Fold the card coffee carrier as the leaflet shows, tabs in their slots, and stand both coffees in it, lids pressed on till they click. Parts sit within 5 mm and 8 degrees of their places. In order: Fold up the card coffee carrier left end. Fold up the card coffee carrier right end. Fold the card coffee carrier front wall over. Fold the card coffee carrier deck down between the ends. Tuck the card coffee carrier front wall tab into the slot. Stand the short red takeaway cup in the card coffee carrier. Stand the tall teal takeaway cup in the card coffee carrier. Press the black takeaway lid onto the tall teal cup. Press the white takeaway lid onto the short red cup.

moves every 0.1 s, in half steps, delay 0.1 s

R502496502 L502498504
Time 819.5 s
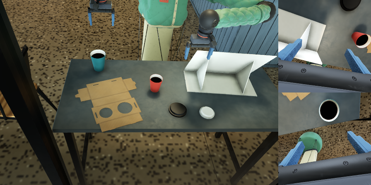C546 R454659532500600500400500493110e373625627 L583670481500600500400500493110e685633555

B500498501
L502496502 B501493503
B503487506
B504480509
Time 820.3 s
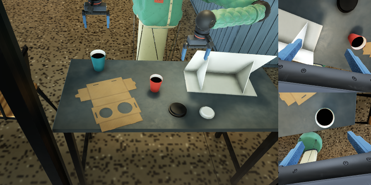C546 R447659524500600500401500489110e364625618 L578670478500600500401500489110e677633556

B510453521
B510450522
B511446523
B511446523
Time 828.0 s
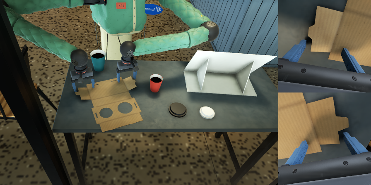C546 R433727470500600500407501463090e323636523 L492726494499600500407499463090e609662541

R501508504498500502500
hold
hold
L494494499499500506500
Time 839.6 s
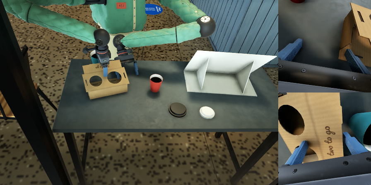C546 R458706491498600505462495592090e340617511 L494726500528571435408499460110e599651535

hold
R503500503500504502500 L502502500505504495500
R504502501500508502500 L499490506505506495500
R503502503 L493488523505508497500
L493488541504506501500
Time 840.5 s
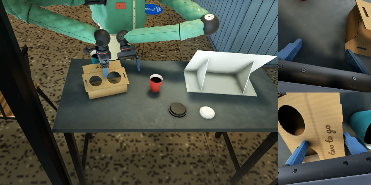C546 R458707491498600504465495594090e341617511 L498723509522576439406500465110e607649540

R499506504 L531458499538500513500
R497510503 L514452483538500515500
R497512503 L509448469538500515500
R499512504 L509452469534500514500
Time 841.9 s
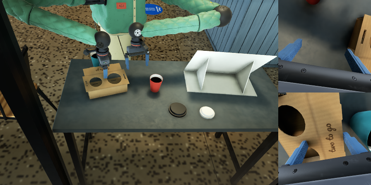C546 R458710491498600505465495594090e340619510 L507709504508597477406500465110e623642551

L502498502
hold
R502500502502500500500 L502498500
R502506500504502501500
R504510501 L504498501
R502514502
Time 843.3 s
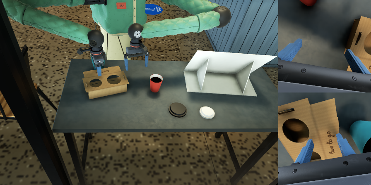C546 R449709489500600501466499594059e330624518 L505708500506598483406500466110e620642549

R491520486e497524495 L476510406524500510500
R498514498e502526492 L491526420513500507500
R501512504e502520492 L500532445503500503500
R501522506 L501532478
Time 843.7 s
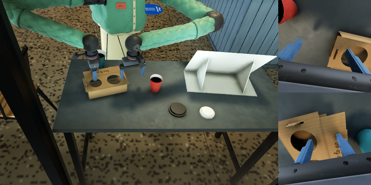C546 R445713484500600500466500594059e328628519 L500710480500600500406500466110e610647542

R501536504 L499522496
R501548504 L500512502
R500544500500500500488
R501530494
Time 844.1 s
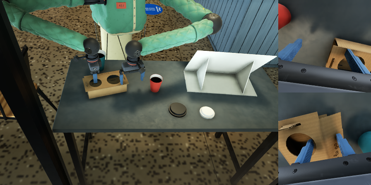C546 R445719485500600500466500594059e329631518 L500714477499600499406499466110e609650541

R504510491500500500478
R506500491
R508494494498500500490
R508490492498500500478
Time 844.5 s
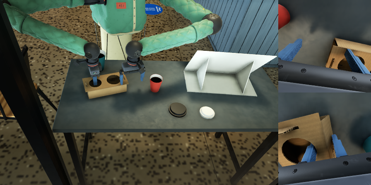C546 R446723483499600501466499594037e330633516 L499714477498600499406498466110e609650541

R506492491
R505492495
hold
R505492503498500498492
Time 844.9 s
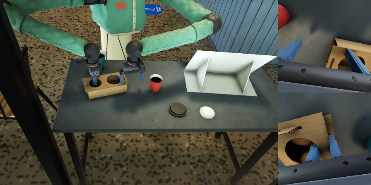C546 R446723481499600501466499594022e330632516 L499714477498600499406498466110e610650541

R506494501497500497500
R506496501
R506496501495498497500
R506498499493498496500e505496497
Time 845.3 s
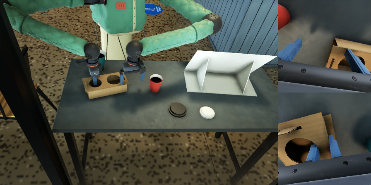C546 R446723481500600500467500594022e330632516 L500714477498600499406497466110e610650541

R506498499490498498500
R506498499490498498500
R506500501492498498500
R506502501
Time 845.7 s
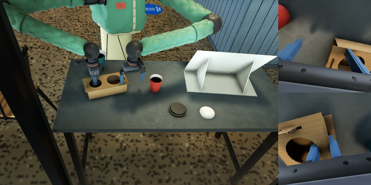C546 R446723481501600496466504594022e330632517 L500714477498600499406498466110e610650541

hold
R506504501
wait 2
R506504501496500499519 L501496506
R506500501 L503478505
R506486501 L515452505
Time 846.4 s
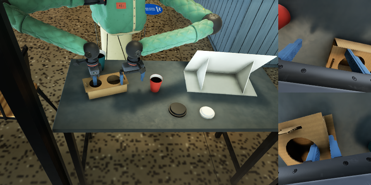C546 R446723480502600495467505594022e329632517 L500714477498600499406498466110e610650541

R502466502 L536434506500500498484
R497430503 L564440508
R487406501e485478519 L588456508
R456416488500500500500e469490536 L601466506
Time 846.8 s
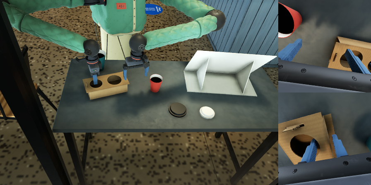C546 R446717480502600494466506594041e328631519 L507703477500600499406499466109e615644545

R421444476504500501500e451510553 L597470505
R399456467 L591484504
R397458467504500501500 L579500503
R400458469503500503500 L549518503
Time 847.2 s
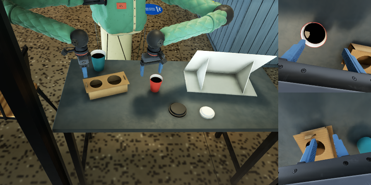C546 R432702476502600495466505594041e317632531 L527698478499600499406499466094e628642555

R402458470 L522526503
R401458467503500503500 L505518503
R401456467503500503500e475516537
R404458470e480512532 L500498502
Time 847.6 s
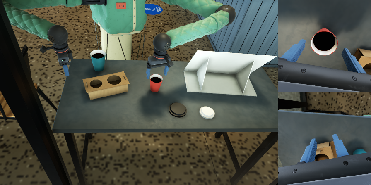C546 R411694468501600498466502594041e307639544 L534702478500600500406500466094e632644559

R410460473502500502500e486510526
R429468480
R456478486502500502500
R481488494
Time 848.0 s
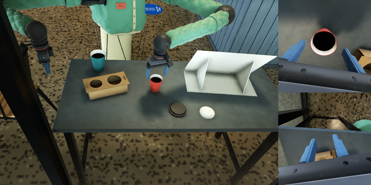C546 R392687462501600500466501594041e302643552 L533702478500600500406500466094e632644559

hold
R501496504
R501496504
hold
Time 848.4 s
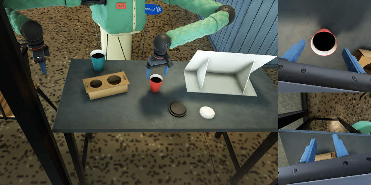C546 R389686461500600500466500594041e302643553 L533702478500600500406500466094e632644559

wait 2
L501496504
R502496502
L502496502
hold
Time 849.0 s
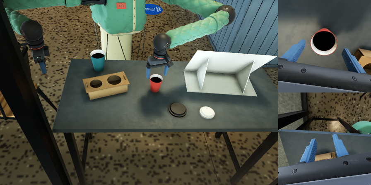C546 R389685461500600500466500594041e302643553 L533702478500600500406500466094e632644559

hold
L503506503
L503516503
L503526503
L502532502
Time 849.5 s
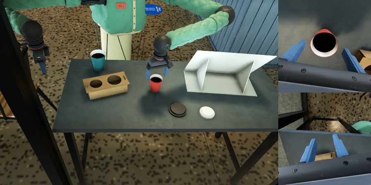C546 R389685461500600500466500594041e302643553 L534705478500600500406500466094e632645559

L502530502
L502522502500500500474
L502512502
L502504502
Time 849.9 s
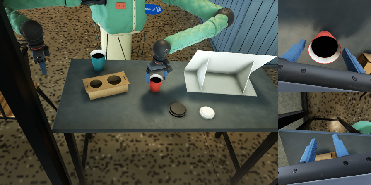C546 R389686461500600500466500594041e302643553 L534711478500600500406500466094e632649559

hold
hold
hold
hold
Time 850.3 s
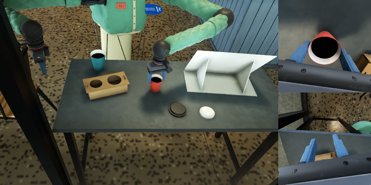C546 R389685461500600500466500594041e302643553 L534711478500600500406500466073e632649559

L502488502
L501476504
L497454503
L489436502
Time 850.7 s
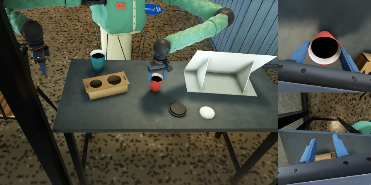C546 R389686461500600500466500594041e302643553 L534708478500600500406500466073e632648559

L466426498e469462473
L439428497
L413446495
L399470492
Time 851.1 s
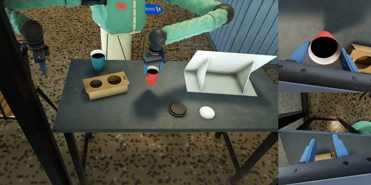C546 R389685461500600500466500594041e302643553 L524694477500600500406500466073e627641555

L395486493
L393488492
L395488495
L393488494
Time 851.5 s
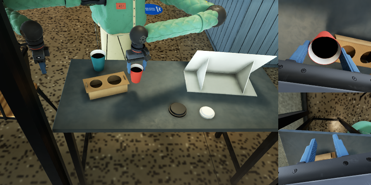C546 R389686461500600500466500594041e302643552 L502692475500600500406500466073e612638543

L393488494
L393490492e402496451
L393490492
L393488492
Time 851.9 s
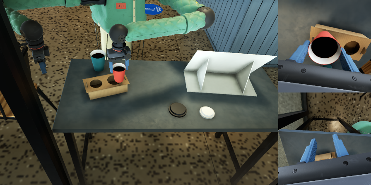C546 R389685461500600500466500594041e302643552 L479690473500600500406500466073e594637533

L393488492
L399490494
L417500496
L437510498
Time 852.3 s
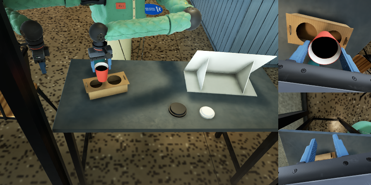C546 R389686461500600500466500594041e302643552 L457689471500600500406500466073e574636526

L465516500
L489516502
L502508502
hold
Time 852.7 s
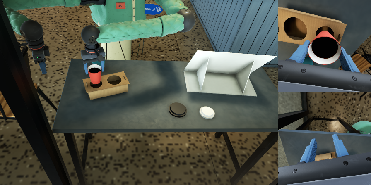C546 R389686461500600500466500594041e302643552 L450693470500600500406500466073e566638523

L501496504
hold
hold
hold
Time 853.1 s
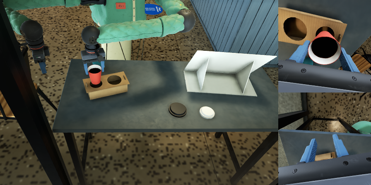C546 R389685461500600500466500594041e302643552 L450693470500600500406500466073e566638523

hold
hold
hold
L500508500
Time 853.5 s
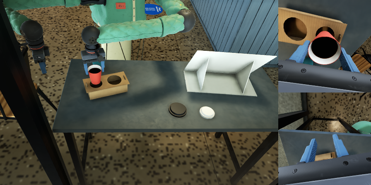C546 R389685461500600500466500594041e302643552 L450693470500600500406500466073e566638523

L501524496
L500544498
L502556500
L502554500
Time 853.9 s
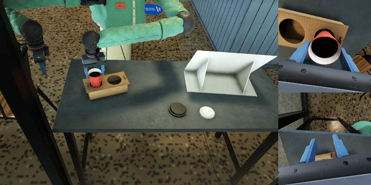C546 R389686461500600500466500594041e302643552 L450701469500600500406500466073e565641523

L502544502
L501532504
L501522504
L502506502
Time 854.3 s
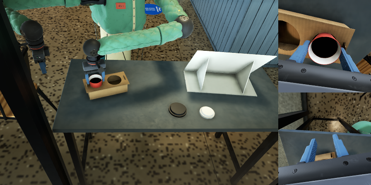C546 R389686461500600500466500594041e302643552 L450710469500600500406500466073e565647523

hold
hold
hold
hold
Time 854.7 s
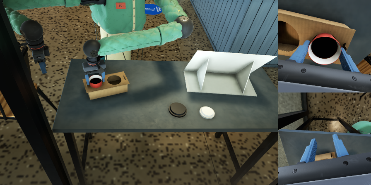C546 R389685461500600500466500594041e302643552 L450711469500600500406500466073e565647523

L502500502500500500510
L502500502500500500508
hold
hold
